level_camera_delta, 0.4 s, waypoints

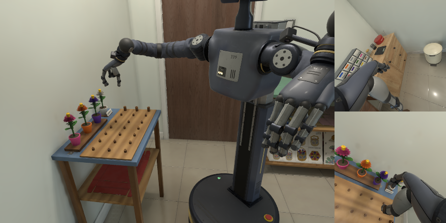R -310 337 1092, 0 100 0, -95 0 31, 60, tips 15 10 124, 23 84 126, 6 84 125, -10 40 66, -21 39 60. L 224 228 357, 0 100 0, 85 0 53, 96, tips 15 12 123, 21 -106 124, 4 -106 125, -13 -107 122, -28 -104 102. Base. Camera 588, -2 43 90, 100 5 0

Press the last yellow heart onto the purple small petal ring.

done
